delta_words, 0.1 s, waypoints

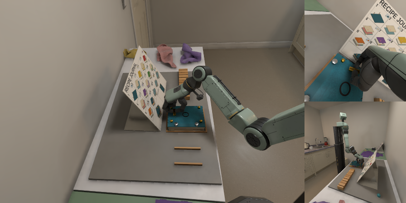R 50 758 747, -3 100 0, -100 -3 9, 1, tips 22 40 129, 24 68 131, 8 53 82, -13 50 73. Base. Camera 817, -6 67 74, 100 8 0

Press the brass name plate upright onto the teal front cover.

R left 1 down 6 near 4 tipaway 0 close 1t500503498i500498499m500500500r500500500
